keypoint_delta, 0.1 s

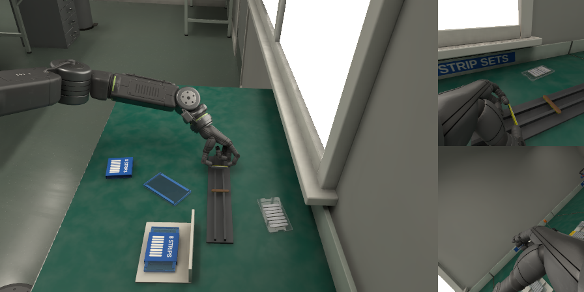R -419 308 12, 71 10 70, 71 -8 -70, 81, tips 13 -10 103, 18 89 104, 3 90 105, -11 90 102, -24 88 86. L 34 608 700, 0 80 -60, -100 0 -1, 25, tips 13 -14 91, 13 -65 91, 5 -36 58, -8 -35 51, -18 -33 46. Base. Camera 630, 3 61 79, 100 -5 0

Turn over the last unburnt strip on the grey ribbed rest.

R500500500500500500500500500 L500501500504499499495499499t500498499i500502499m500500500r500500501l500500500 B500500500
